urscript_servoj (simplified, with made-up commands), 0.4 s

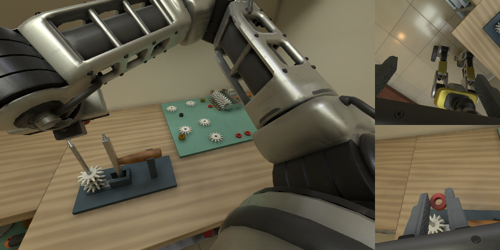R joints 121 25 -99 125 -112 100 113, 439 -93 1099, 76 -23 -61, -28 -96 0, 23. L joints -21 147 56 75 140 -115 36, 366 233 1300, 0 0 -100, 0 -100 0, 110. Torso joints 382. Base. Head -46 37. Camera 101 -62 1270, 56 -57 -60, -72 -70 0
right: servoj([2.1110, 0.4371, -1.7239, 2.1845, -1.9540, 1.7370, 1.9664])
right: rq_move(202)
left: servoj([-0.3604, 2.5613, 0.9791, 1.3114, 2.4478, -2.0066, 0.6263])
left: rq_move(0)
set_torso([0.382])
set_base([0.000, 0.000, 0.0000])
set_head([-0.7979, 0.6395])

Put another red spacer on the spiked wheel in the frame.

right: servoj([2.1224, 0.2269, -1.7690, 2.1072, -1.8956, 1.7421, 2.1356])
right: rq_move(215)
